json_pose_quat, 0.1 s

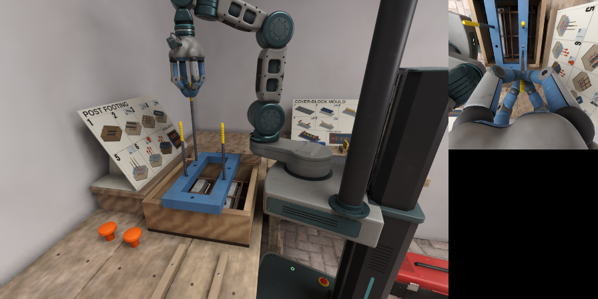R 434 128 401, 0 0 -100, 88 -48 0, 3, tips 0 -13 156, 11 0 157, 0 9 157, -10 0 157. Base. Camera 3 673 470, 46 -81 -37, -87 -48 -3
{"arm": {"position": [0.434, 0.128, 0.401], "rotation": [0.000, -0.861, -0.509, 0.001], "gripper": 0.003, "thumb": [0.000, -0.013, 0.156], "index": [0.011, 0.000, 0.157], "middle": [0.000, 0.009, 0.157], "ring": [-0.010, 0.000, 0.157]}, "base": [0.000, 0.000, 0.000]}

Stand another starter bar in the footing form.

{"arm": {"position": [0.433, 0.130, 0.401], "gripper": 0.000, "thumb": [0.000, 0.019, 0.132], "index": [-0.034, -0.002, 0.114], "middle": [0.000, -0.034, 0.116], "ring": [0.035, -0.002, 0.114]}}
